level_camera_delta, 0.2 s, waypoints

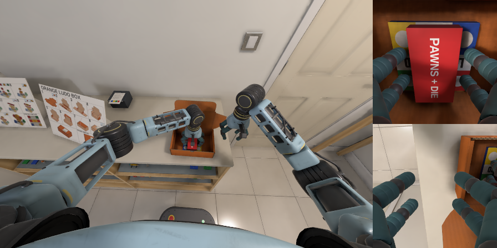R 207 483 318, 0 100 0, -100 0 7, 43, tips 19 -30 131, 19 30 131, -19 30 131, -19 -30 131. L 33 608 354, 0 100 0, -100 0 9, 64, tips 19 40 131, 19 -40 131, -19 -40 131, -19 40 131. Base. Head 4 52. Camera 1447, 0 79 62, 100 0 0

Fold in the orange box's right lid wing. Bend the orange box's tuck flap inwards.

R500500500500500500499t500500499i500500500m500500500r500500500 L500496500500500500502t500501500i500498500m500498500r500501500 B500500500
